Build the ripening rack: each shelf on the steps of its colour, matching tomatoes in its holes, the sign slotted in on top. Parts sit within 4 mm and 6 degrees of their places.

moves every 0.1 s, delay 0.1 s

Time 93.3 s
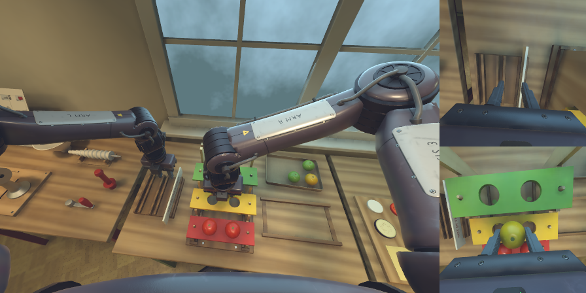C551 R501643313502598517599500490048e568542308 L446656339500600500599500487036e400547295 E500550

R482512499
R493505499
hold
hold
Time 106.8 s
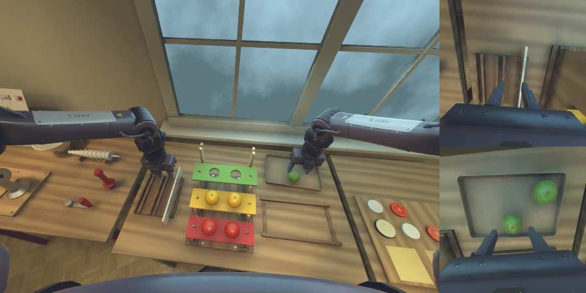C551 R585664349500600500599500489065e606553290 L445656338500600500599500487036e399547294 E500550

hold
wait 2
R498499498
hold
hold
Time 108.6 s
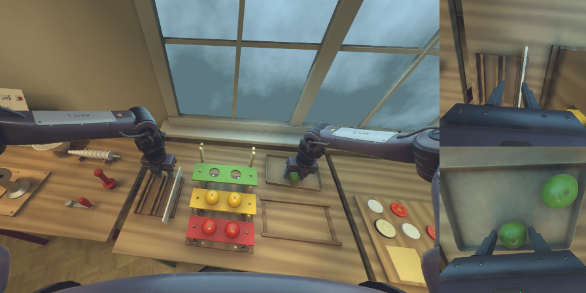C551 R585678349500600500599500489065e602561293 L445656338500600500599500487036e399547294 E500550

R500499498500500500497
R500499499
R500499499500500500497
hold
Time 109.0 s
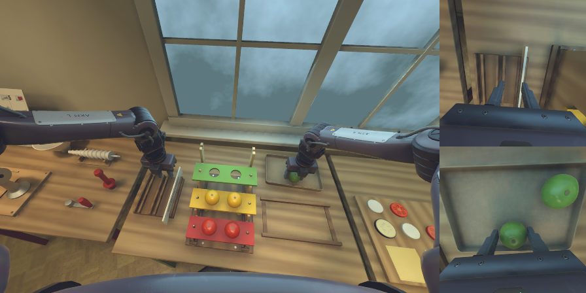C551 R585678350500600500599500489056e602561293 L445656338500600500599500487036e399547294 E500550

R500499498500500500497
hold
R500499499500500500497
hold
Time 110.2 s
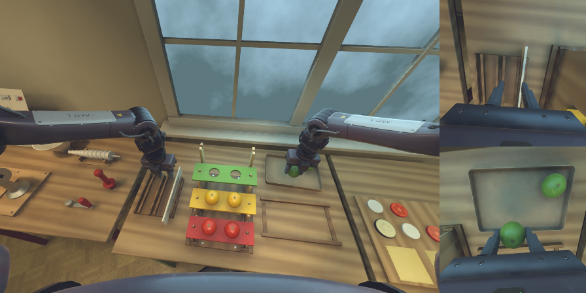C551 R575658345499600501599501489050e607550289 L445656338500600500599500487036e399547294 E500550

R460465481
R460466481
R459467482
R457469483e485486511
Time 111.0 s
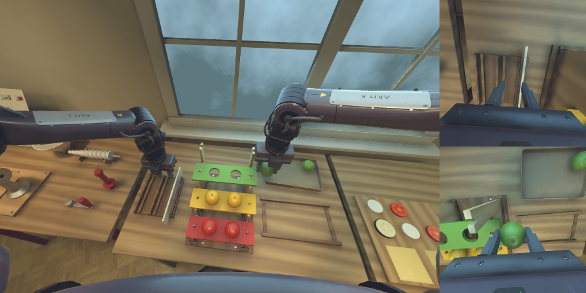C551 R539633332500600501599500489049e600539294 L446656339500600500599500487036e399547295 E500550

R446492495e456491521
R446499499e450493520
R448504504500500500500e448500518
R449508506e450507515
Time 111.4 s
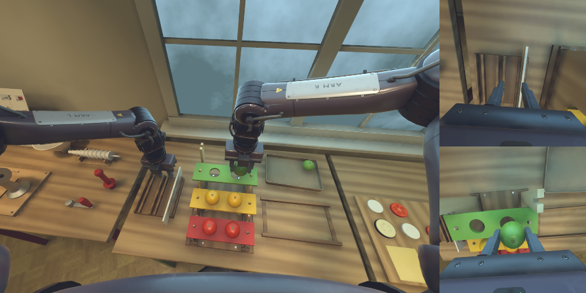C551 R515631331500600500599500489049e581534302 L446656339500600500599500487036e400547295 E500550

R453509506e453510511
R465507505
R479505503
R492502501
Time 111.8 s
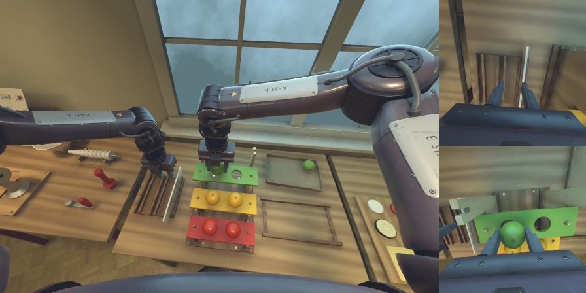C551 R497635333500600500599499489049e562537307 L446656338500600500599500487036e400547294 E500550

hold
hold
R501499499
R500500499
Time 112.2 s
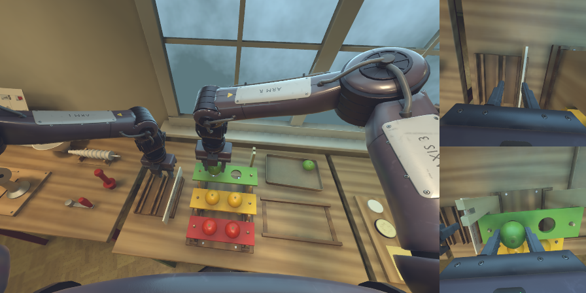C551 R496635334500600500599500489049e559538307 L446656338500600500599500487036e400547294 E500550

R500504498
R501507497
R502508498
R502507499
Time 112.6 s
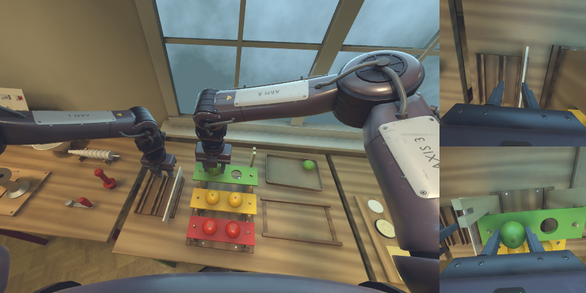C551 R495637334500600500599500489049e559539308 L446656338500600500599500487036e400547294 E500550

R502504499
R502502498500500500515
R502501498
hold
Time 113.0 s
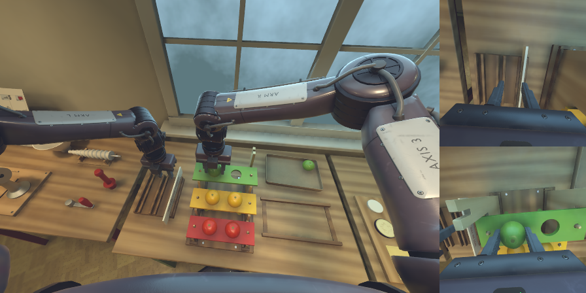C551 R495639334500600500599500489049e559540308 L446656339500600500599500487036e400547295 E500550

hold
hold
hold
hold
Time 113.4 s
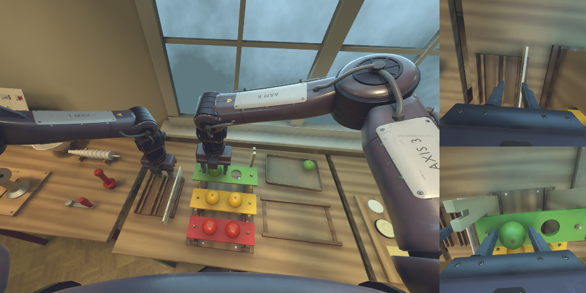C551 R496639334500600500599500489065e559540308 L446656338500600500599500487036e400547294 E500550

hold
hold
R501499499
hold
R502499499
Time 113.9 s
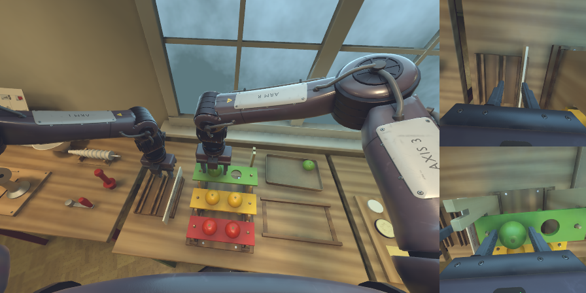C551 R496639334500600500599500489065e559540308 L446656338500600500599500487036e400547294 E500550

hold
hold
hold
R502491499
R502482499
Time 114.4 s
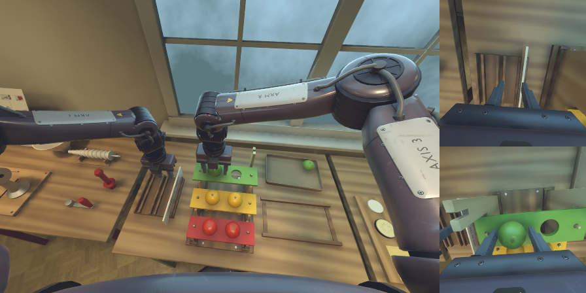C551 R496639334500600500599500489065e559540308 L446656338500600500599500487036e400547294 E500550

R504476498
R510474498501499500500
R526479498502498500500
R541487497502498500500
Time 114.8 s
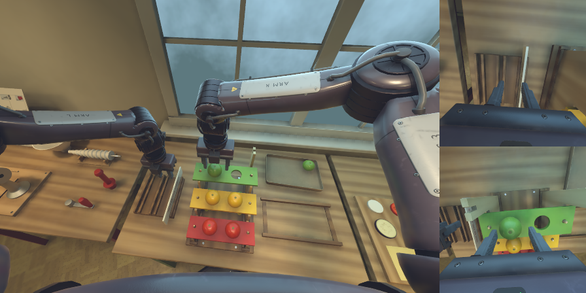C551 R498629334500600501599500490065e563535307 L446656338500600500599500487036e400547294 E500550

R551497497502498500500e541492489
R555504498503498500500
R554509499503497500500
R553513501502498499500
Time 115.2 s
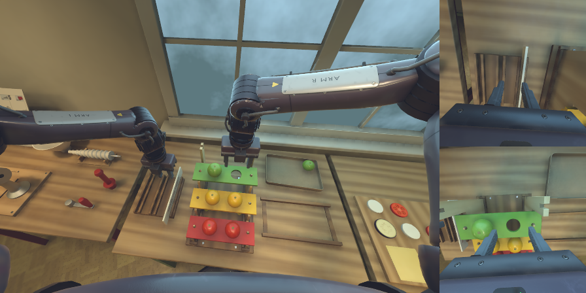C551 R518627333500600505600501493065e582531301 L446656339500600500599500487036e400547295 E500550

R552516504502499499500
R551517506503499500500
R550518509503499500500e528509483
R549519512503500499500e522507485
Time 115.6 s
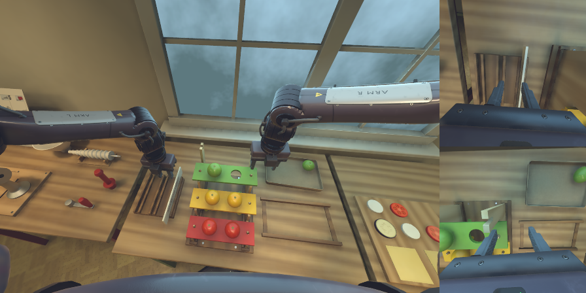C551 R542634335500600509600500496065e599535293 L446656339500600500599500487036e399547294 E500550

R548519516503501500500e519513487
R547519518503501500500e520524487
R546519520503501499500e517527489
R546520521
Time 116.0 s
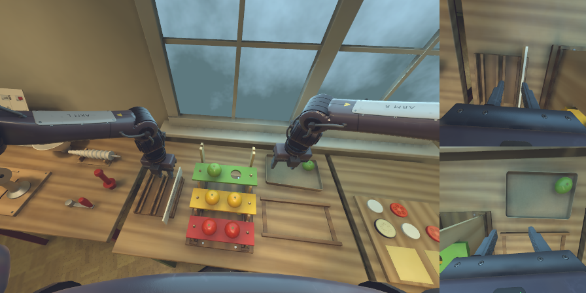C551 R563643342500599513600500495065e609541286 L446656339500600500599500487036e399547295 E500550

R545520522502502500500
R543520522503502500500
R543520522502502500500
R543519523502502500500
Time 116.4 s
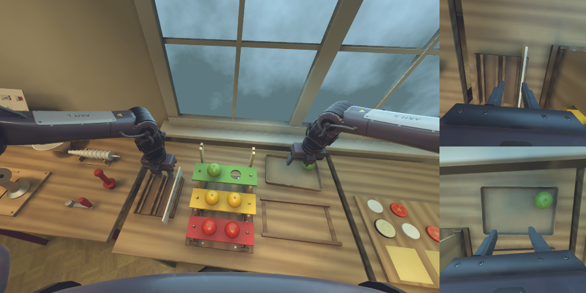C551 R583653352501599516600500493065e613548283 L445656339500600500599500487036e399547295 E500550

R542518523502502499500
R539517520
R529513515501501500500
R518508509
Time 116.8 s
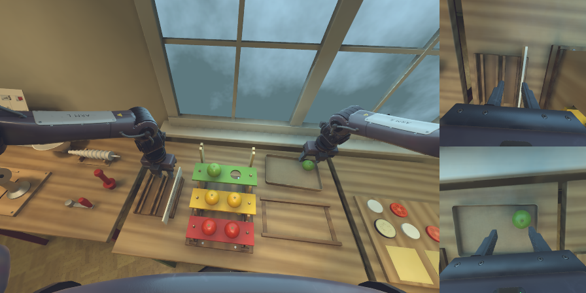C551 R602662363502599517600500491065e609554287 L445656339500600500599500487036e399547294 E500550

R507502503
R501499499
R499498499
hold
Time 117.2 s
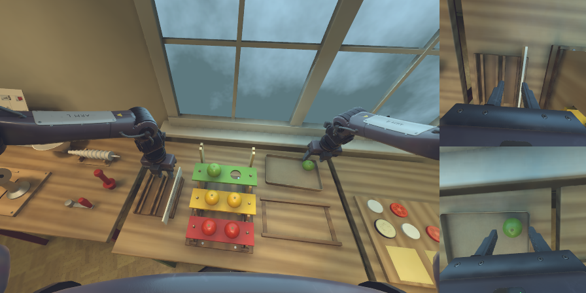C551 R607664365501598518599500490065e608556288 L445656338500600500599500487036e399547294 E500550

R499500499
R499504499
R498509498
R499514498
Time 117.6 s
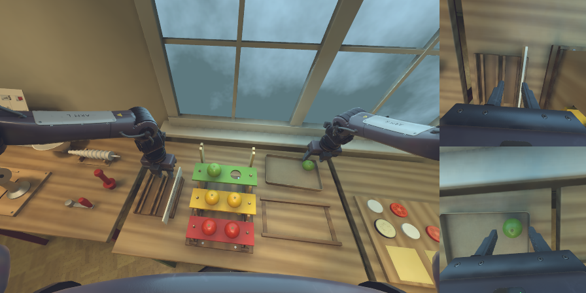C551 R607666366502598518599500490065e607558289 L445656338500600500599500487036e399547294 E500550

R499517498
R499518498
R499517499
R500515498
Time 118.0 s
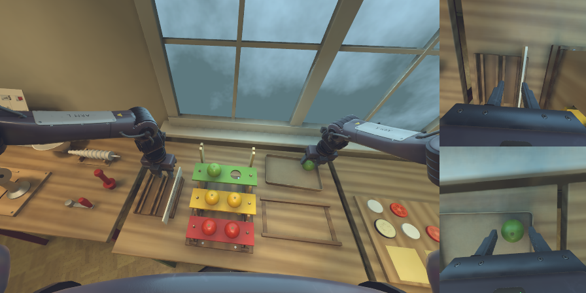C551 R607673366502598518599500490065e605562290 L445656338500600500599500487036e399547294 E500550

R499511498500500500497
R499505499
R500501499
hold
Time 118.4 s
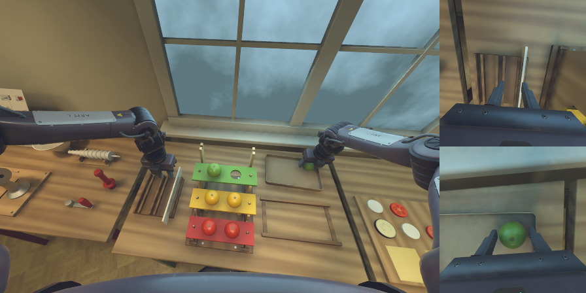C551 R607678366501598517599500490065e603565291 L445656338500600500599500487036e399547294 E500550

R499499498500500499497
hold
R499499499500500500497
hold
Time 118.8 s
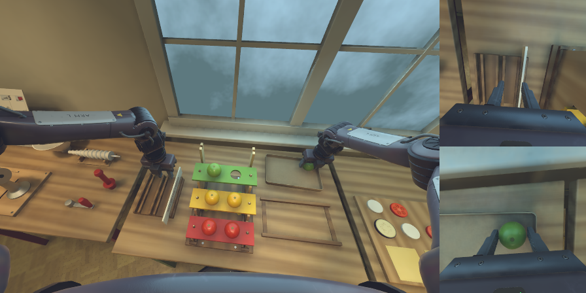C551 R607679366502598517599500490059e603565291 L445656338500600500599500487036e399547294 E500550

R499498498500500500497
hold
R500498498500501500497
hold
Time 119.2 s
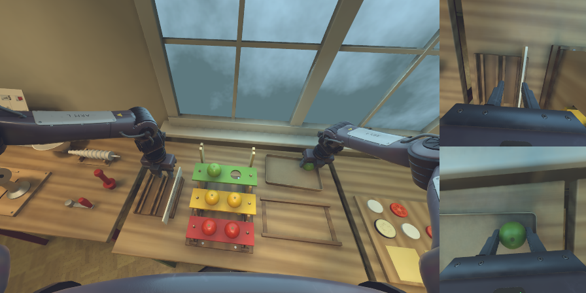C551 R607679366502598517599500490053e603565291 L445656338500600500599500487036e399547294 E500550

R499498499
R499491499500500500497
R499483498
R496475496
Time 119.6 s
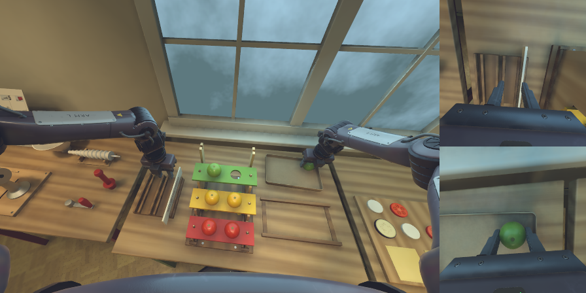C551 R607676366502599517599500489050e604563290 L445656338500600500599500487036e399547294 E500550

R491470493500500500497
R479468487
R467470481
R461472479
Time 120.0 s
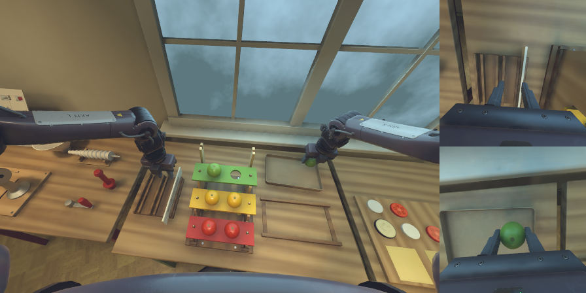C551 R602665363502599517599500489049e609556287 L445656338500600500599500487036e399547294 E500550

R459474477
R458475477
R458477477
R458477477
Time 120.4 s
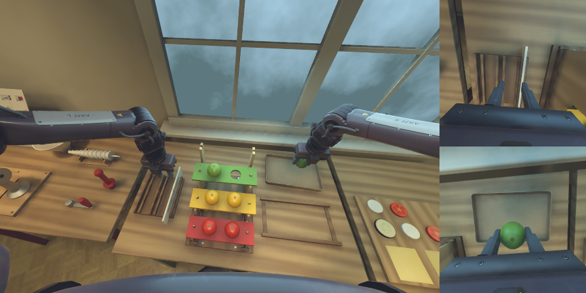C551 R585654353502598517599500489049e614551282 L445656339500600500599500487036e399547295 E500550

R459477477
R458476477
R457477478e489489511
R457478479
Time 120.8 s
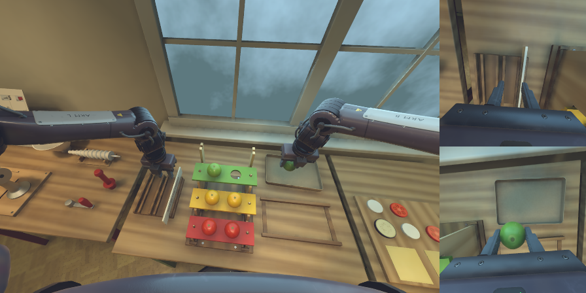C551 R566644343502598517599500489049e613547282 L445656339500600500599500487036e399547295 E500550

R457478479
R455479481
R454482483e474490522
R452487486e466482524
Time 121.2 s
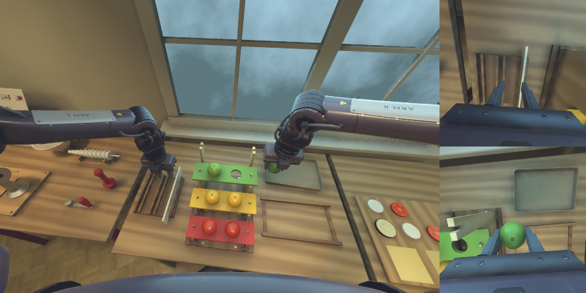C551 R547633335502598517599500489049e607542289 L446655339500600500599500487036e399547295 E500550

R451493490e459485525
R452502496e457499525
R455510501e460506522
R468511503
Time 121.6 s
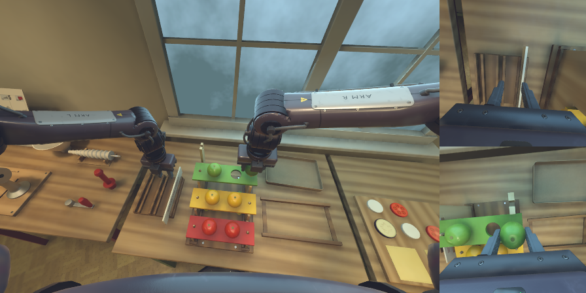C551 R526631331502599517599499489049e590538300 L446656339500600500599500487036e400547295 E500550

R482508502
R493503500
R499500499
hold
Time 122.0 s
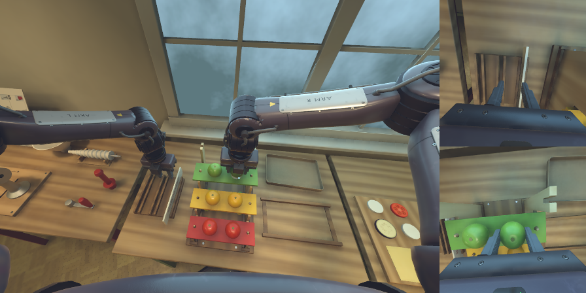C551 R516635332502599517599499489049e581540304 L446656338500600500599500487036e400547294 E500550

hold
R501504499
R500508499
R500508499
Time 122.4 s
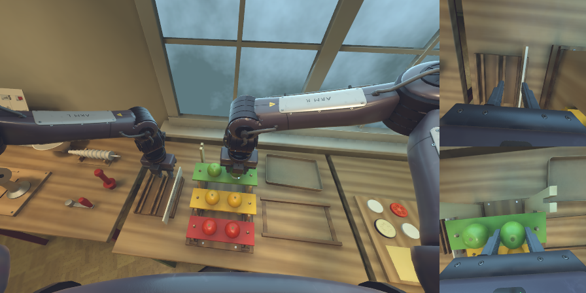C551 R515636332502599517599500489049e580541304 L446656339500600500599500487036e400547295 E500550

R501506499
R501504498
R501501498501499500515
hold
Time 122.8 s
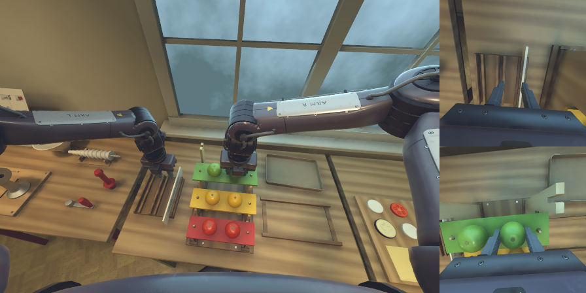C551 R515639333502598517599500489049e580542305 L446656339500600500599500487036e400547295 E500550

R501500498
hold
hold
hold
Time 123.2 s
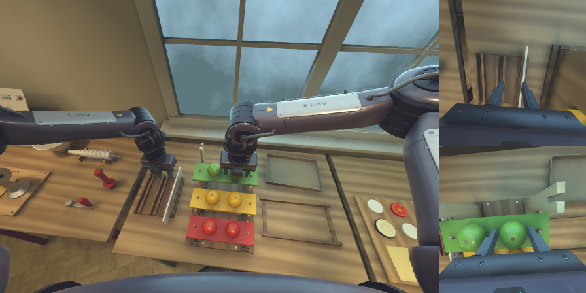C551 R515639332502598518599500490064e580542304 L446656339500600500599500487036e400547294 E500550

hold
hold
R501491499 L508504498
R501482499 L515509497
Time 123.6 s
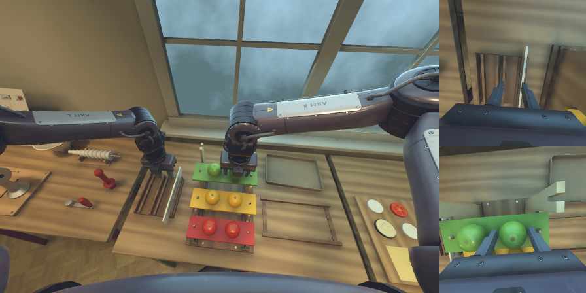C551 R515639332502598518599500490064e580542305 L446656339500600500599500487036e400547295 E500550

R504475499e502483496 L517510497
R509473498e506473492 L515509498
R521479496e517479488 L509506498
R534488494 L504501498
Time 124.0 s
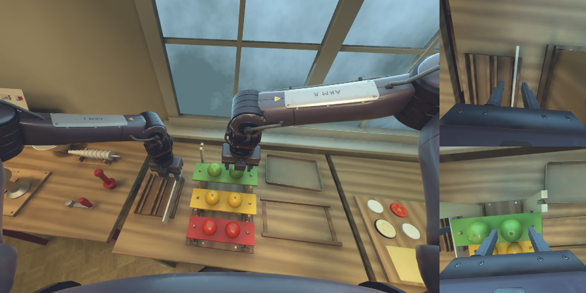C551 R518628332502598518599500490064e585532300 L453661338500600500599500487036e405550298 E500550

R546496493
R553501494
R554503494
R553504494e538505469
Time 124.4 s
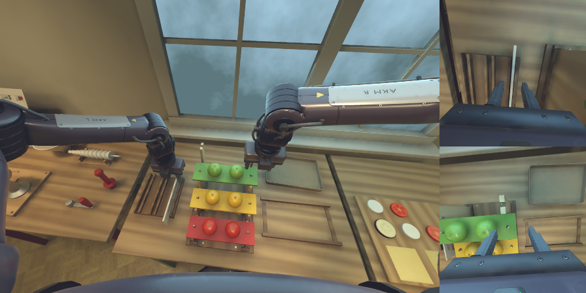C551 R536627330502598518599500490064e599533293 L453661338500600500599500487036e404550298 E500550

R552504493
R547503493
R535502495
R522501497
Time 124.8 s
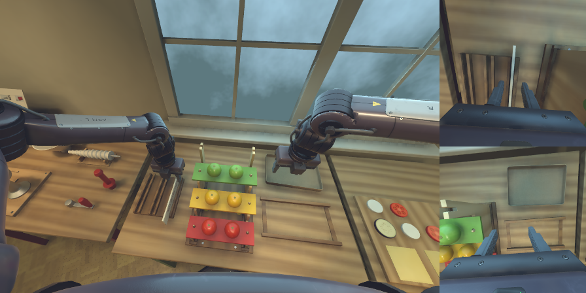C551 R560629327501598518599500490064e617538274 L453661338500600500599500487036e404550298 E500550

R510501499
R502500499
R499499499
hold
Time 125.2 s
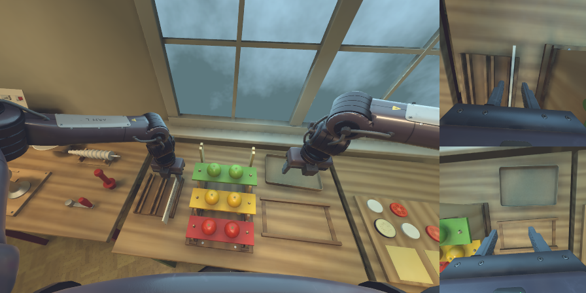C551 R564629327502598518599500490064e619538272 L453661338500600500599500487036e404550298 E500550

hold
hold
R499499499
R498499499
hold
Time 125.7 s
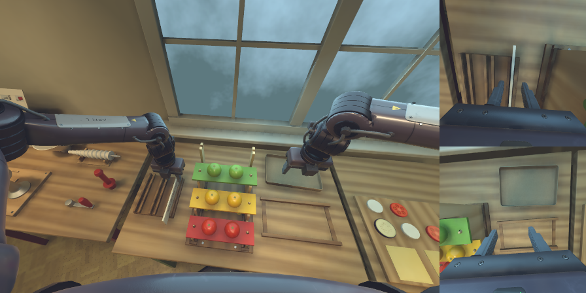C551 R564629327502598518599500490064e619538273 L453661338500600500599500487036e404550298 E500550

hold
hold
L499506499
L498514499500499500500
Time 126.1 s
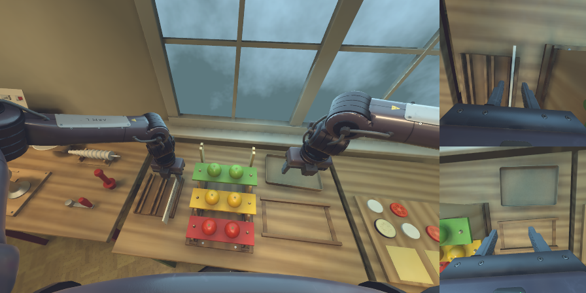C551 R564629327502598518599500490064e619538273 L453661338500600500599500487036e404550298 E500550

L498519499
L499520500
L499519500
L499515499501500500464
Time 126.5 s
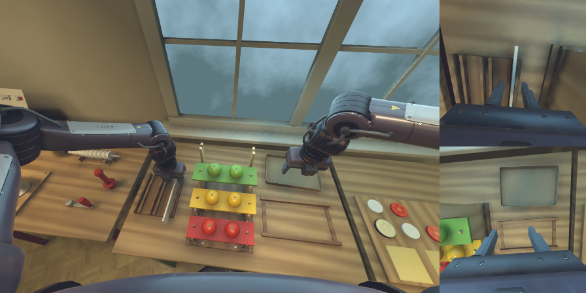C551 R564629327502598518599500490064e619538273 L452670338500600500599500488036e406555299 E500550

L500508498
hold
L499500499
L499500499
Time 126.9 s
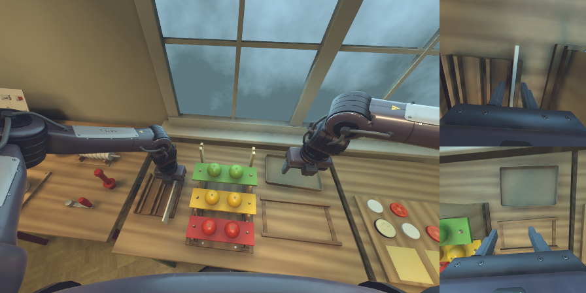C551 R564629327502598518599500490064e619538273 L452673338500600500599500488025e407558300 E500550

hold
hold
hold
hold
L500491499
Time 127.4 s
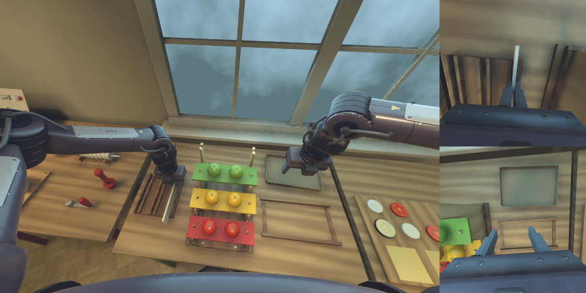C551 R564629327502598518599500490064e619538273 L452673338500600500599500488005e407558300 E500550

L500481499
L503467498500496499500
L507455497500490497500
L511451496499484496500
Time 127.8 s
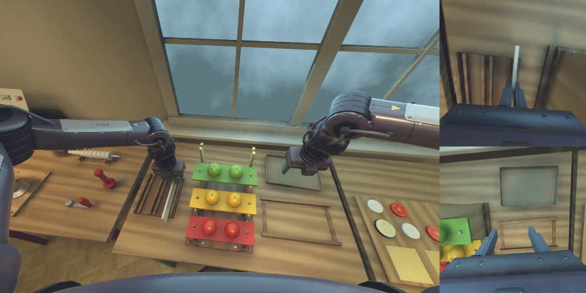C551 R564629327502598518599500490064e619538273 L453662338502600501600499493005e404553298 E500550

L514452495499480496500e493483494
L517454496500478495500e494483494
L518457497501477495500
L518459498501476496500
